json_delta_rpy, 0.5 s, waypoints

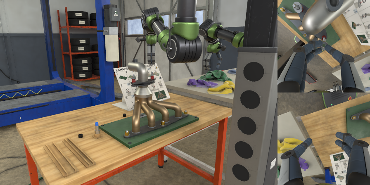R 290 -300 282, 0 0 -100, 18 98 0, 62, tips 0 -40 145, 12 39 146, -12 39 147. L 440 58 336, 2 -2 -100, 72 -70 3, 6, tips 0 11 145, 12 -12 147, -12 -11 147. Base. Camera -403 813 453, 76 -60 -25, -62 -78 -1

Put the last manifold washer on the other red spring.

{"right": {"position": {"x": -0.5, "y": 0.3, "z": 0.2}, "rotation": {"roll": -0.1, "pitch": 0.0, "yaw": 0.0}, "thumb": {"thumb_x": 0.0, "thumb_y": -0.2, "thumb_z": 0.0}, "index": {"index_x": 0.0, "index_y": -0.2, "index_z": 0.4}}, "left": {"position": {"x": 2.7, "y": -4.1, "z": -0.3}, "rotation": {"roll": -0.5, "pitch": -0.2, "yaw": -0.3}, "grip": 0.00, "thumb": {"thumb_x": 0.0, "thumb_y": -9.1, "thumb_z": -3.7}, "index": {"index_x": 0.0, "index_y": 7.7, "index_z": -2.9}, "middle": {"middle_x": 0.0, "middle_y": 7.6, "middle_z": -2.9}}, "base": {"forward": 0.1, "left": 0.0, "turn_left": 0.0}}
